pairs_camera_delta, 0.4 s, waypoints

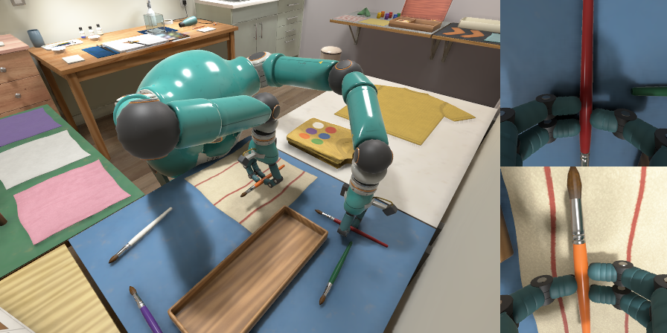R 37 45 788, 2 78 63, -72 -43 55, 8, tips 0 -14 129, 12 11 130, -12 11 130. L 257 162 717, 0 78 63, -63 49 -60, 7, tips 0 14 129, 12 -10 130, -12 -10 130. Base. Camera 576, -1 -78 -63

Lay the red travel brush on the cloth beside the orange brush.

R: position x=+7 y=+12 z=+23 rotation rx=+0.1 ry=+0.4 rz=+0.2 grip=-8 thumb thumb_x=+0 thumb_y=+4 thumb_z=-2 index index_x=+0 index_y=-2 index_z=-1 middle middle_x=+0 middle_y=-3 middle_z=-1 | L: position x=+0 y=+1 z=+0 grip=-7 thumb thumb_x=+0 thumb_y=-3 thumb_z=-2 index index_x=+0 index_y=+2 index_z=-1 middle middle_x=+0 middle_y=+3 middle_z=-1 | base forward=+0 left=+0 turn_left=+0.0
